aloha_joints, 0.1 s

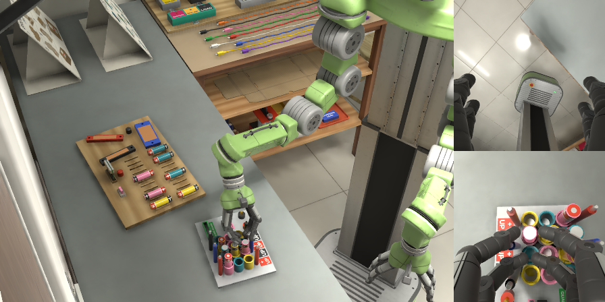R joints 9 -12 67 51 65 -112 65, 575 -154 90, 29 44 -85, 84 -54 0, 21, tips 18 -18 147, 18 19 147, -18 9 144, -18 -9 144. L joints 11 -16 90 42 113 156 -150, 491 274 160, 0 0 -100, 31 -95 0, 126, tips 18 74 147, 18 -74 147, -18 -74 147, -18 74 147. Torso joints 810. Base. Camera 1392 463 1415, -55 -46 -70, -63 78 -1
[0.186, -0.277, 1.568, 0.733, 1.968, 2.730, -2.618, 1.00, 0.018, 0.074, 0.147, 0.018, -0.074, 0.147, -0.018, -0.074, 0.147, -0.018, 0.074, 0.147, 0.158, -0.212, 1.171, 0.897, 1.140, -1.955, 1.135, 0.17, 0.018, -0.018, 0.147, 0.018, 0.019, 0.147, -0.018, 0.009, 0.144, -0.018, -0.009, 0.144, 0.810, 0.000, 0.000, 0.000]

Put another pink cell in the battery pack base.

[0.186, -0.276, 1.567, 0.732, 1.968, 2.730, -2.618, 1.00, 0.018, 0.074, 0.147, 0.018, -0.074, 0.147, -0.018, -0.074, 0.147, -0.018, 0.074, 0.147, 0.157, -0.212, 1.171, 0.897, 1.141, -1.956, 1.135, 0.23, 0.018, -0.022, 0.147, 0.018, 0.024, 0.147, -0.018, 0.019, 0.146, -0.018, -0.019, 0.146, 0.810, 0.000, 0.000, 0.000]
